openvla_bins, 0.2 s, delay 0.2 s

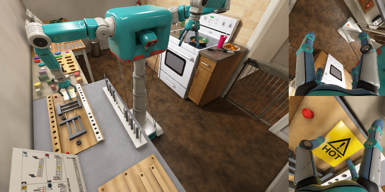R -610 -25 1068, -2 73 69, 84 -36 40, 81, tips 0 -47 123, 94 0 110, 0 47 123, -93 0 111. L 274 -336 823, -2 72 69, -83 37 -42, 126, tips 0 73 123, 73 0 123, 0 -73 123, -73 0 123. Base. Camera 764, 3 -72 -69

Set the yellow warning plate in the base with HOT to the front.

127 129 129 128 128 128 164 128 128 128 128 128 128 128 128 128 128 128 128 128 128 128 128 128 128 255 128 128 128 128 128 128 128 128 128 128 128 128 128 128 128
